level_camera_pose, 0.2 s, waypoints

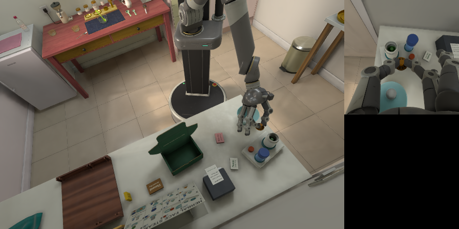R 308 779 405, 19 72 -67, -93 -8 -36, 7, tips 0 -16 175, 30 94 176, 0 15 178, -30 94 176. Base. Camera 951, -13 84 53, 99 15 0
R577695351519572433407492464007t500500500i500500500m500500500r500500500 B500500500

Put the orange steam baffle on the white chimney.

R586695343526572435410493456000t500511495m500481492
